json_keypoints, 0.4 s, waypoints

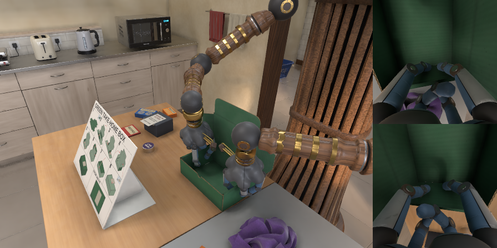R 611 -128 851, -20 -10 -97, 72 -69 -8, 0, tips 0 -30 183, 41 0 184, 0 -26 113, 3 16 167. L 595 124 842, -21 -12 -97, -67 -70 23, 0, tips 0 22 184, 24 -3 183, -2 26 110, 3 -14 165. Base. Camera 1096 554 1487, -46 -74 -50, -85 53 -1
{"right": {"points": [635.2, -116.0, 968.1, 603.6, -121.2, 852.1, 618.0, -135.0, 850.5], "thumb": [0.0, -30.3, 183.1], "index": [40.9, -0.3, 183.8], "middle": [0.1, -26.2, 112.7], "ring": [3.1, 15.7, 166.7]}, "left": {"points": [620.2, 138.2, 958.3, 588.5, 117.2, 844.1, 601.9, 131.2, 839.5], "thumb": [0.0, 22.0, 183.9], "index": [23.6, -3.1, 182.6], "middle": [-2.4, 26.4, 109.7], "ring": [2.8, -13.7, 165.3]}, "base": [0.0, 0.0, 0.000]}

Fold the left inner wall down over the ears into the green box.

{"right": {"points": [637.2, -117.8, 967.7, 606.4, -124.8, 851.5, 621.0, -138.5, 850.2], "thumb": [0.0, -15.3, 180.9], "index": [41.1, 1.0, 183.7], "middle": [0.1, -26.2, 112.1], "ring": [11.7, 2.1, 160.2]}, "left": {"points": [620.2, 136.9, 949.2, 586.9, 119.3, 834.9, 600.6, 133.2, 830.5], "thumb": [0.0, -1.2, 171.0], "index": [10.0, -7.3, 175.8], "middle": [2.5, 21.7, 122.6], "ring": [15.3, 2.0, 156.6]}, "base": [0.1, 0.0, 0.000]}
